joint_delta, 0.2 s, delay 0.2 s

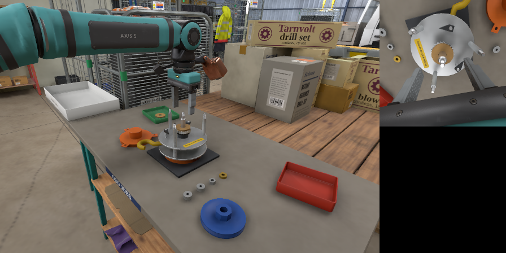R joints 0 5 86 0 88 1, 713 5 191, 0 0 -100, 1 100 0, 72. Base. Camera 260 -521 454, 61 66 -43, 74 -67 2

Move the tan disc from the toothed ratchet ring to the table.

R500500558500442500500 B500500500
